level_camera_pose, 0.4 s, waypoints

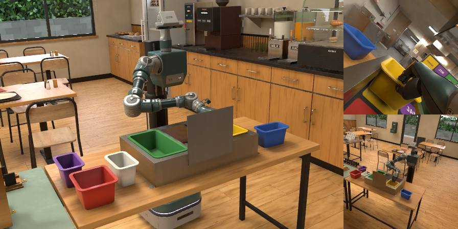R 215 637 1729, 29 85 -44, 58 -52 -63, 0, tips 16 38 123, 21 53 126, 4 51 125, -12 49 121, -27 49 109. Base. Camera 756, -1 31 95, 100 4 0
R554659682529585456558448437000t500500500i500500500m500500500r500500500l500500500 B500500500

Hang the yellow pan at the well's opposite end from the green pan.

R554661682529585456558448437000t498518493i498482492m500498499r500498499l501499500
